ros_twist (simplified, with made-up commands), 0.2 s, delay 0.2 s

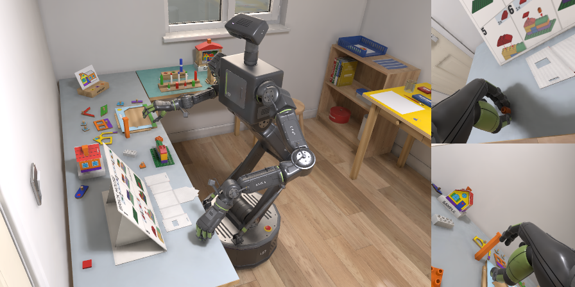R 378 -381 111, 64 -30 -71, 73 -6 68, 55, tips 15 12 124, 24 81 125, 6 81 125, -10 40 66, -22 39 60. L 508 415 18, 0 -1 -100, -100 -7 0, 11, tips 15 -33 124, 24 -58 125, 6 -59 125, -10 -40 66, -21 -39 59. Base. Camera 1033 1226 1109, -47 -68 -56, -84 54 3

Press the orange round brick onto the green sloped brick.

right_twist: {linear: {x: 0.000, y: 0.000, z: 0.000}, angular: {x: 0.00, y: 0.00, z: 0.00}}
right_gripper: {position: 0.055}
right_thumb: {thumb_x: 0.000, thumb_y: 0.000, thumb_z: 0.000}
right_index: {index_x: 0.000, index_y: 0.000, index_z: 0.000}
right_middle: {middle_x: 0.000, middle_y: 0.000, middle_z: 0.000}
right_ring: {ring_x: 0.000, ring_y: 0.000, ring_z: 0.000}
right_little: {little_x: 0.000, little_y: 0.000, little_z: 0.000}
left_twist: {linear: {x: 0.000, y: 0.000, z: 0.000}, angular: {x: 0.00, y: 0.00, z: 0.00}}
left_gripper: {position: 0.000}
left_thumb: {thumb_x: 0.001, thumb_y: 0.004, thumb_z: -0.004}
left_index: {index_x: 0.004, index_y: 0.002, index_z: -0.005}
left_middle: {middle_x: 0.001, middle_y: 0.005, middle_z: -0.004}
left_ring: {ring_x: 0.000, ring_y: 0.000, ring_z: -0.006}
left_little: {little_x: 0.004, little_y: -0.005, little_z: -0.007}
cmd_vel: {linear: {x: 0.000, y: 0.000}, angular: {z: 0.00}}
